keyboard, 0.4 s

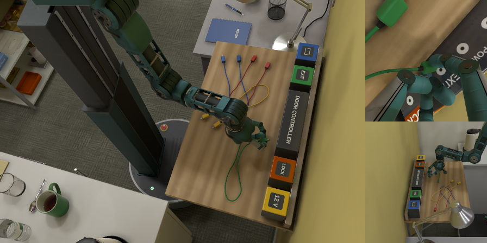R 103 1163 483, 62 78 -5, 78 -62 -7, 24, tips 0 29 105, 12 7 151, -14 8 151. Base. Camera 1207, -14 89 44, 99 16 0

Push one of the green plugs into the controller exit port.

> d13 f2 s3 e15 x15
